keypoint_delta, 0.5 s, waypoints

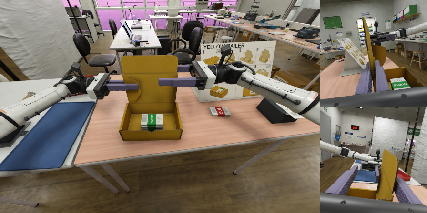R 5 204 370, -100 1 -3, -3 4 100, 85. L -100 266 399, 100 0 1, 1 -2 -100, 9. Base. Head 0 44. Camera 1240, 0 70 72, 100 0 0

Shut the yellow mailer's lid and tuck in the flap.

R491462478500500500500500500 L500508500500500510500500492 B500500500
